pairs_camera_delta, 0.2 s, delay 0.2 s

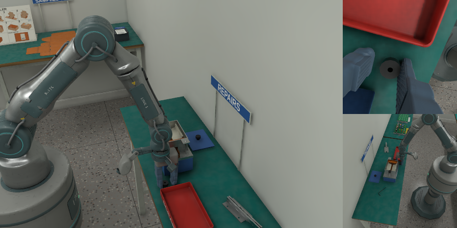R -36 266 1248, 1 85 52, -96 16 -24, 35. Base. Camera 898, -3 -85 -53

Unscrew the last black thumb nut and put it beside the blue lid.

position x=-3 y=-42 z=-26
